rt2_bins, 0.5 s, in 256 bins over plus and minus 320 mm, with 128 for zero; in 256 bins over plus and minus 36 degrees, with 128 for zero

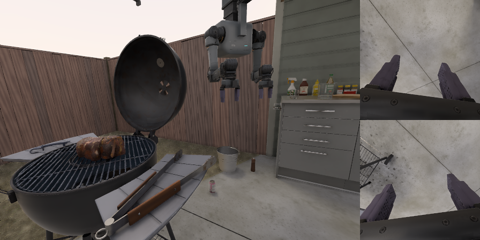R 438 -366 997, 0 0 -100, 0 100 0, 94. L 325 55 981, 7 -3 -100, 10 99 -3, 70. Base. Camera 1229 -972 1085, -93 31 -21, 33 94 -6

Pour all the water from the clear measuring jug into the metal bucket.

0 128 128 128 128 128 128 0 134 167 143 140 95 71 115 128 128 128
